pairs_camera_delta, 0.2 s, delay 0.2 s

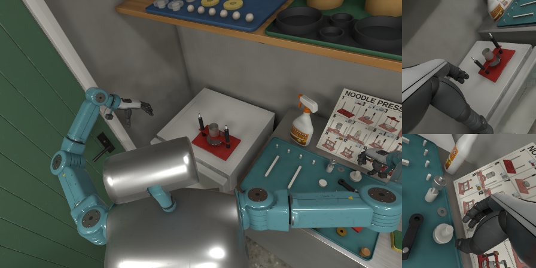R 683 138 941, 14 64 75, -13 -74 66, 34, tips 15 22 125, 24 71 125, 6 71 125. L -283 -68 1058, 16 63 76, -83 50 -25, 96, tips 15 12 123, 21 -106 124, 4 -106 125. Base. Camera 986, -15 -64 -76

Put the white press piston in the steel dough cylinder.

R: position x=-6 y=+4 z=+5 rotation rx=+0.0 ry=+0.1 rz=+0.0 grip=-1 thumb thumb_x=+0 thumb_y=+0 thumb_z=+0 index index_x=+0 index_y=-1 index_z=+0 middle middle_x=+0 middle_y=+0 middle_z=+0 | L: position x=+0 y=+0 z=+0 | base forward=+0 left=+0 turn_left=+0.0
